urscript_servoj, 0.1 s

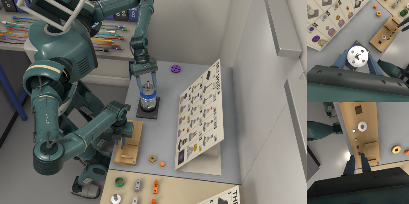R joints 104 71 -118 136 -97 77 -25, 305 -261 67, -1 0 -100, 100 0 -1, 19. L joints 99 34 -101 125 -105 55 36, 386 -3 138, 25 -44 -86, -87 -49 0, 57. Torso joints 372. Base. Camera 517 -911 1103, -8 65 -76, 99 13 1
servoj([1.8170, 1.2379, -2.0583, 2.3784, -1.6923, 1.3444, -0.4415]) # right
rq_move(211) # right
servoj([1.7272, 0.5871, -1.7628, 2.1799, -1.8328, 0.9655, 0.6332]) # left
rq_move(122) # left
set_torso([0.372])
set_base([0.000, 0.000, 0.0000])

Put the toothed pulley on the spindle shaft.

servoj([1.8054, 1.2358, -2.0637, 2.3704, -1.7044, 1.3350, -0.4446]) # right
servoj([1.7265, 0.5873, -1.7638, 2.1809, -1.8319, 0.9658, 0.6329]) # left
rq_move(149) # left
set_base([0.000, 0.000, -0.0001])
